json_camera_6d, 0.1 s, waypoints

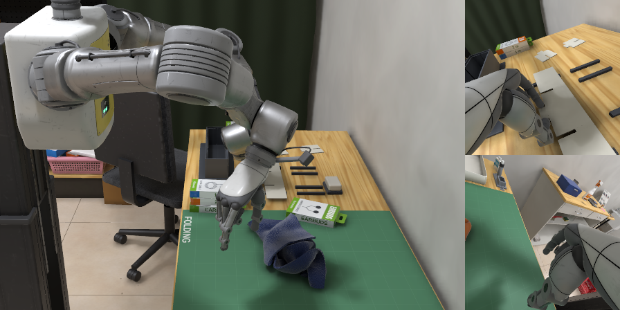R 18 160 1116, -3 90 43, -70 29 -66, 53, tips 11 4 134, 16 99 135, 7 47 80, -11 44 71. L 88 73 1727, 32 85 41, 3 43 -90, 11, tips 17 -32 122, 18 -70 124, 7 -47 81, -11 -43 72. Base. Camera 1636, 2 -90 -43
{"right": {"position": [0.018, 0.160, 1.116], "rotation": [0.717, 0.315, -0.622, -0.697, 0.287, -0.658], "gripper": 0.053, "thumb": [0.011, 0.004, 0.134], "index": [0.016, 0.099, 0.135], "middle": [0.007, 0.047, 0.080], "ring": [-0.011, 0.044, 0.071]}, "left": {"position": [0.088, 0.073, 1.727], "rotation": [0.946, -0.305, -0.113, 0.031, 0.429, -0.903], "gripper": 0.011, "thumb": [0.017, -0.032, 0.122], "index": [0.018, -0.070, 0.124], "middle": [0.007, -0.047, 0.081], "ring": [-0.011, -0.043, 0.072]}, "base": [0.000, 0.000, 0.000]}

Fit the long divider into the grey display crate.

{"right": {"position": [0.017, 0.161, 1.115], "rotation": [0.717, 0.316, -0.622, -0.697, 0.287, -0.657], "gripper": 0.053, "thumb": [0.011, 0.004, 0.134], "index": [0.016, 0.098, 0.135], "middle": [0.007, 0.047, 0.080], "ring": [-0.011, 0.044, 0.071]}, "left": {"position": [0.088, 0.072, 1.727], "rotation": [0.946, -0.305, -0.113, 0.030, 0.429, -0.903], "gripper": 0.003, "thumb": [0.018, -0.037, 0.122], "index": [0.019, -0.064, 0.124], "middle": [0.007, -0.047, 0.080], "ring": [-0.011, -0.043, 0.071]}, "base": [0.000, -0.001, -0.001]}
